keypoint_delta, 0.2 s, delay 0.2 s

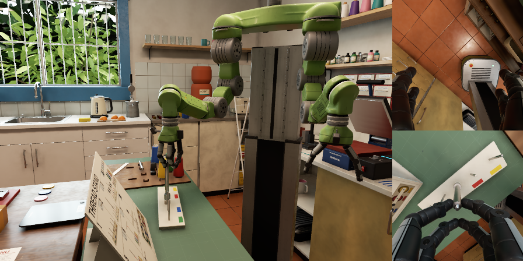R -93 307 950, 0 100 0, 47 0 88, 9, tips 18 -13 146, 18 12 146, -18 7 146, -18 -4 146. L 433 277 795, 0 100 0, -88 0 48, 126, tips 18 74 147, 18 -74 147, -18 -74 147, -18 74 147. Base. Camera 484, 0 18 98, 100 -1 0

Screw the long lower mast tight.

R489500491494500521505500480t500508497i500488495m500489495r500512494 L500500500 B500500500
